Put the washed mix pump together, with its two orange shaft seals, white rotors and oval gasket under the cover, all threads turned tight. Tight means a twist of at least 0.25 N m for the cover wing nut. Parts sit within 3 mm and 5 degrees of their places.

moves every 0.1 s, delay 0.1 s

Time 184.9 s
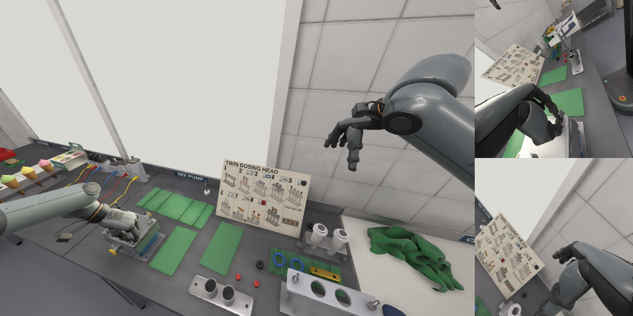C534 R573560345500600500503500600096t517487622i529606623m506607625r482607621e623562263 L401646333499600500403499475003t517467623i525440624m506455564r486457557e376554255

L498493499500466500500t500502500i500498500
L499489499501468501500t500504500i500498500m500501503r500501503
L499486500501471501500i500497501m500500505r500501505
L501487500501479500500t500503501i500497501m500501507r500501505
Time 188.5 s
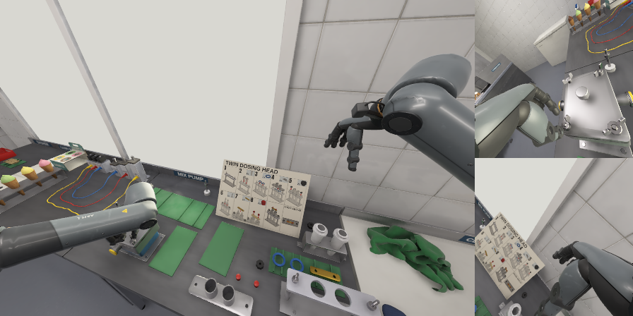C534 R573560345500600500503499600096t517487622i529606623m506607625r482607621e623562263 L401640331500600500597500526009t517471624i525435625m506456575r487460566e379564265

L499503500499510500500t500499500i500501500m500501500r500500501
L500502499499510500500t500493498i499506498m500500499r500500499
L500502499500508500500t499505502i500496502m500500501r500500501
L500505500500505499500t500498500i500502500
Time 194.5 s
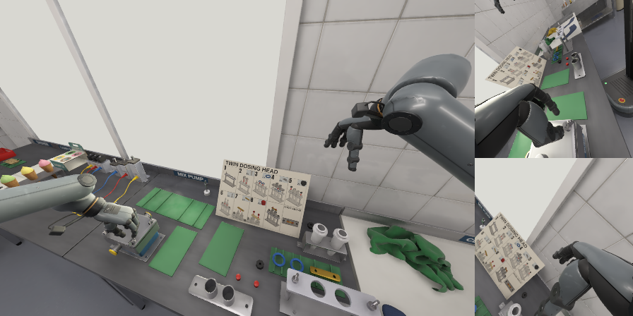C534 R573560345500600500503500600096t517487622i529606623m506607625r482607621e623562263 L401638333499600499403499476011t517473624i525435625m506456574r487459566e377546256

L500492500501468500500
L500492500501466500500
L500492500500467500500
L500492501500470500500
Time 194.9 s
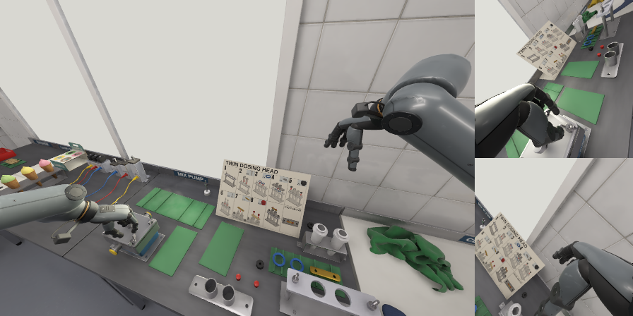C534 R573560345500600500503500600096t517487622i529606623m506607625r482607621e623562263 L401635333500600499426499433012t517473624i525434625m506456574r487459566e376539246

L499493501501473500500
L499494501501475500500
L500494501500477500500
L501494501500479500500
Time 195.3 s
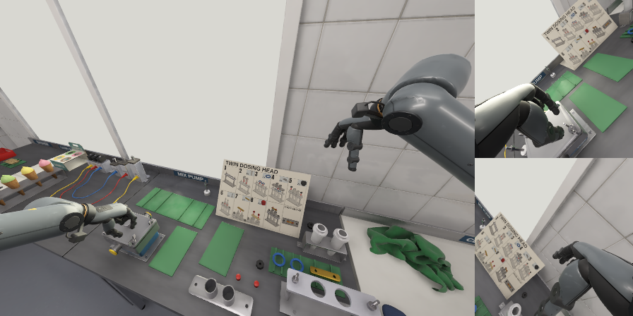C534 R573560345500600500503500600096t517487622i529606623m506607625r482607621e623562263 L401631333500600499460499408012t517473624i525434625m506456574r487459566e378534239

L501496500501479500500
L500501499501477500500
L500504499500475500500
L500506500501471500500
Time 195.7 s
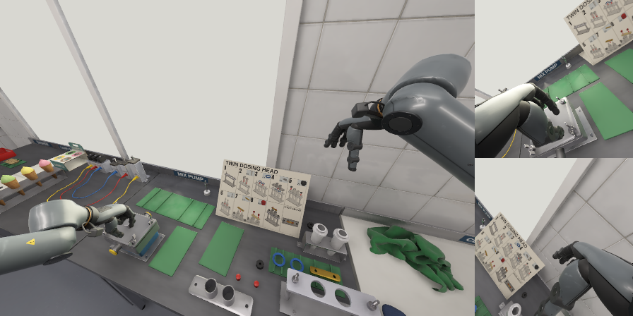C534 R573560345500600500503500600096t517487622i529606623m506607625r482607621e623562263 L401631333500600499488499401012t517473624i525434625m506456574r487459566e378533237

L500507499501467500500
L500507499501466500500
L500507499501467501500
L500507499501466501500
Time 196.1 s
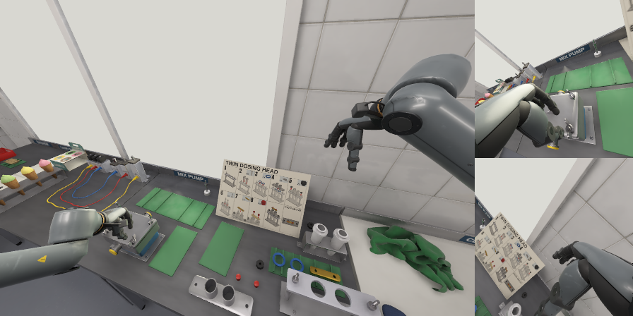C534 R573560345500600500503500600096t517487622i529606623m506607625r482607621e623562263 L401634332501600500535500406012t517473624i525434625m506456574r487459566e377536239

L499508498500466500500
L500508498500467500500
L500508498500471500500e500515522
L500508498500478500500e502512520
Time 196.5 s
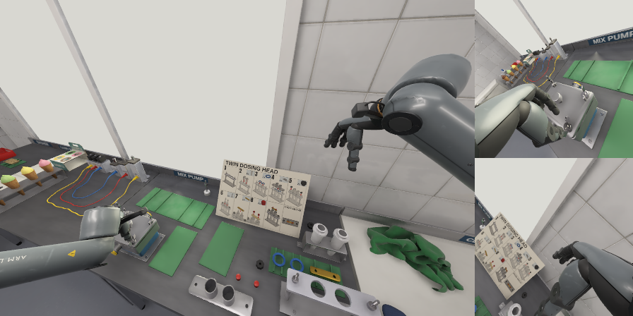C534 R573560345501600501503499600096t517487622i529606623m506607625r482607621e623562263 L401638331501600501575500434012t517473624i525434625m506456574r487459566e376543247

L500507498499485501500
L500505498
L500502500500498500500
hold
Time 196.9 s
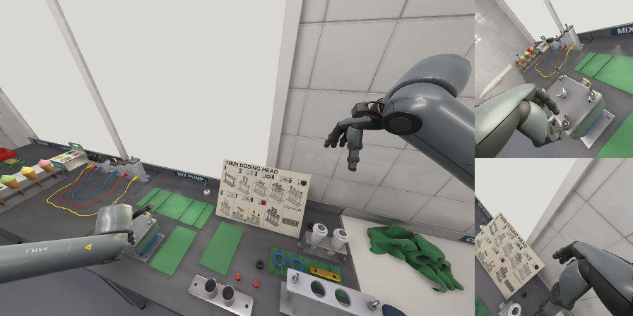C534 R573560345500600500503500600096t517487622i529606623m506607625r482607621e623562263 L401640331500600500586500449012t517473624i525434625m506456574r487459566e376547253

hold
L500502500500501500500t500496500i500503500
L500505500500502500500t501495499i500503499
L500508500499503500500t501485496i499513496m500500498r500500498
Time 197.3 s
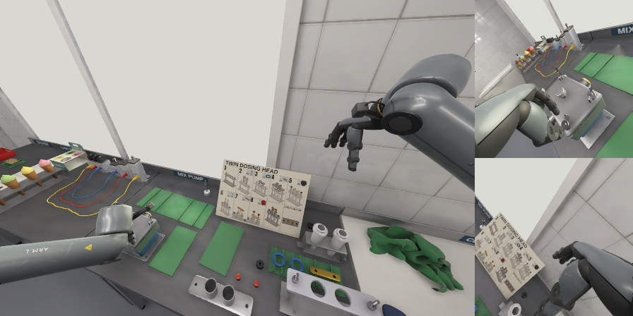C534 R573560345500600500503500600096t517487622i529606623m506607625r482607621e623562263 L401641331500600500586500448008t517470624i525436624m506456574r487459566e376547253

L500509500499504500500t500499500i500501500m500500501r500500501
L500511500t500494498i499505498m500500499r500500499
L500511500500503500500t499506502i500495502m500500501r500500501
L499508500500514500500t499500500i500500501
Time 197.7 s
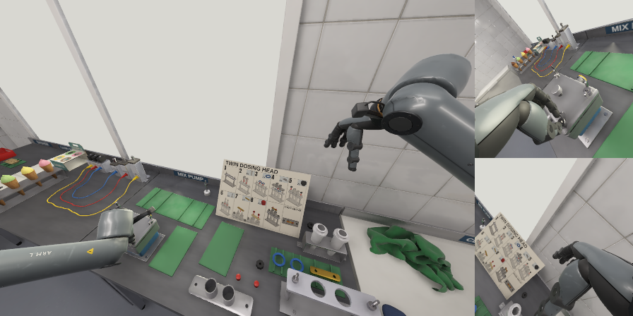C534 R573560345500600501503499600096t517487622i529606623m506607625r482607621e623562263 L401645331500600500583500444000t518464622i525441623m506456574r487459566e376549254

L499505500500528500500t500496499i500504499m500500497r500500498
L499500500500534500500t500491497i499509497r500500497
L499500500500535500500t501494498i500505498
L499500501500536500500t500496499i500504499m500500497r500500497
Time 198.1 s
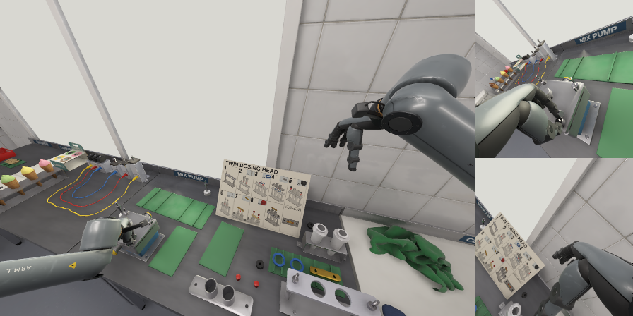C534 R573560345500600500503500600096t517487622i529606623m506607625r482607621e623562263 L401646331500600499556500417001t518465622i525440624m506456571r487459564e375546249

L499500501500536499500t500497500i500503500m500500497r500500497
L499500501500536499500m500500497
L500500501500534499500t500497499i500503499m500500497r500499498
L500500501500529499500t499498499i500502499
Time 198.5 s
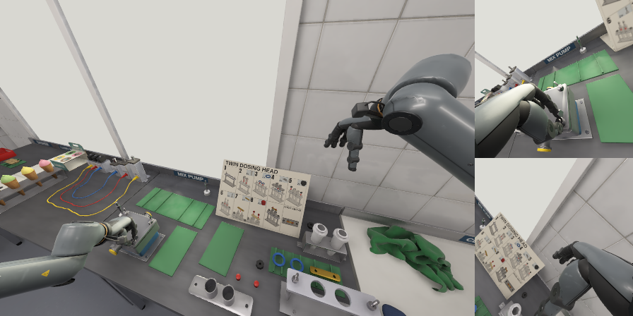C534 R573560345500600501503499600096t517487622i529606623m506607625r482607621e623562263 L400646332499600500507500400002t518466623i525439625m506456568r487459561e375542244

L500500501500523499500t498499499i500501499m500500501
L500500500500520500500t498500500i500501500r500500502
L500500501500518500500t497499500m500500503r500501503
L500500501500515500500t497496499i499505498r500501502
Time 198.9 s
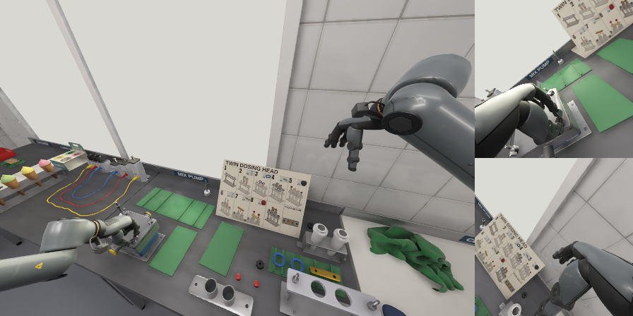C534 R573560345500600500503500600096t517487622i529606623m506607625r482607621e623562263 L400646332500600500471500404004t520468623i525438625m506456569r487459561e376541243

L500500501500513500500i500505499m500500499r500500499
L500501500500512501500t497497499i500503499m500500499
L500501500499512501500t496497499r500500499
L500501499499512501500t496498499i500502499m500500501
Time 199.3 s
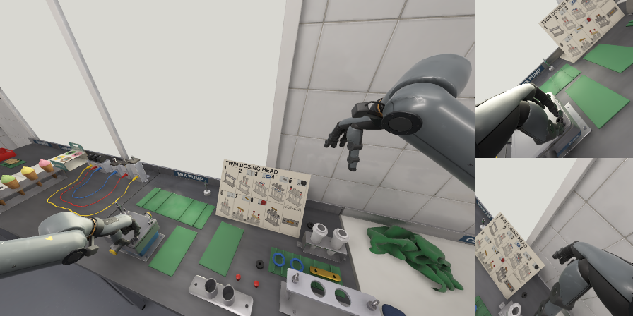C534 R573560345500600501503499600096t517487622i529606623m506607625r482607621e623562263 L400646333500600501456500410004t520468623i525438625m506456568r487459561e376540244

L500501499499513500500r500500501
L501501500499517500500t495497499i500504499
L502501500500521500500t495495499i499507498m500500499e502501515
L502501500500524500500t495491498i499510497m500500497r500499498
